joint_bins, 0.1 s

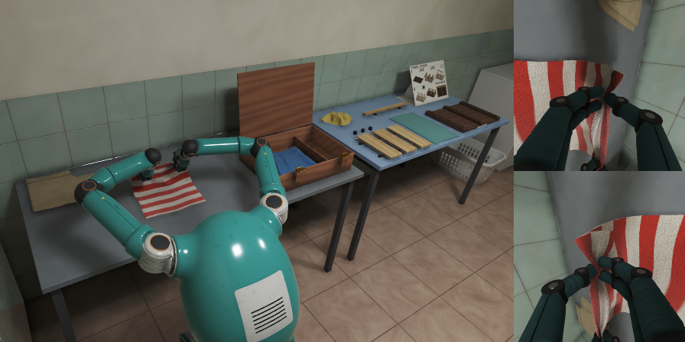R joints 132 57 -80 99 65 -79 -104, 667 -81 125, 66 -1 -75, -75 1 -66, 0, tips 0 -10 145, 12 6 146, -12 6 146. L joints 133 58 -82 100 -113 77 76, 664 86 124, 66 0 -75, 75 0 66, 1, tips 0 16 145, 12 -2 145, -12 -3 145. Torso joints 298. Base. Camera -794 521 1153, 67 -49 -55, -55 -83 8

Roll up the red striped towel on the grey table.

128 125 122 123 124 134 129 0 128 128 128 128 128 128 128 128 128 127 125 123 123 125 122 128 0 128 128 128 128 128 128 128 128 128 128 128 128 128
